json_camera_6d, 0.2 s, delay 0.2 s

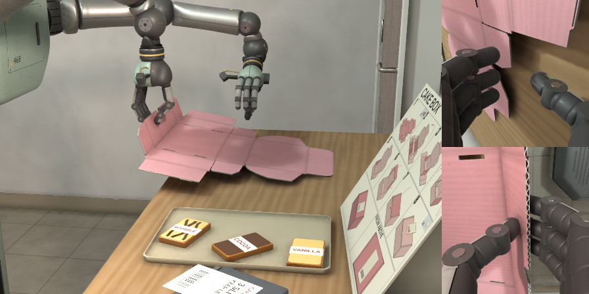R -160 -70 1524, 3 96 29, -99 -2 16, 0, tips 0 -3 144, 23 13 146, 0 13 145, -23 12 146. L 76 -107 1779, -13 84 -52, 13 54 83, 28, tips 0 24 144, 23 -23 146, 0 -22 146, -23 -23 146. Base. Camera 508, -2 -95 -30
{"right": {"position": [-0.160, -0.070, 1.524], "rotation": [-0.159, 0.289, -0.944, -0.987, -0.018, 0.161], "gripper": 0.000, "thumb": [0.000, -0.003, 0.144], "index": [0.023, 0.013, 0.146], "middle": [0.000, 0.013, 0.145], "ring": [-0.023, 0.012, 0.146]}, "left": {"position": [0.076, -0.107, 1.779], "rotation": [-0.983, -0.041, 0.180, 0.130, 0.539, 0.832], "gripper": 0.028, "thumb": [0.000, 0.024, 0.144], "index": [0.023, -0.023, 0.146], "middle": [0.000, -0.022, 0.146], "ring": [-0.023, -0.023, 0.146]}, "base": [0.000, 0.000, 0.000]}

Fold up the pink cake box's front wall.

{"right": {"position": [-0.158, -0.096, 1.516], "rotation": [-0.158, 0.289, -0.944, -0.987, -0.020, 0.159], "gripper": 0.000, "thumb": [0.000, 0.013, 0.135], "index": [0.023, 0.001, 0.141], "middle": [0.000, 0.006, 0.143], "ring": [-0.023, 0.002, 0.142]}, "left": {"position": [0.075, -0.107, 1.779], "rotation": [-0.983, -0.041, 0.181, 0.131, 0.540, 0.832], "gripper": 0.031, "thumb": [0.000, 0.025, 0.145], "index": [0.023, -0.024, 0.146], "middle": [0.000, -0.024, 0.146], "ring": [-0.023, -0.024, 0.146]}, "base": [0.000, 0.000, 0.000]}
